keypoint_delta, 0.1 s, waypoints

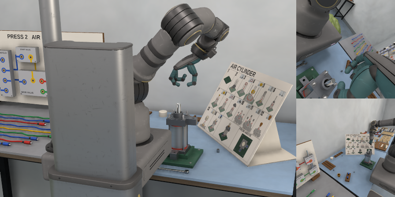R 109 361 1398, 0 100 -1, -98 0 19, 12, tips 14 22 91, 15 57 92, 5 36 63. Base. Camera 1414, -1 27 96, 100 2 0

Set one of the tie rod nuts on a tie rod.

R517474611482499480499499498t501500500i501499500m500500500 B500500500
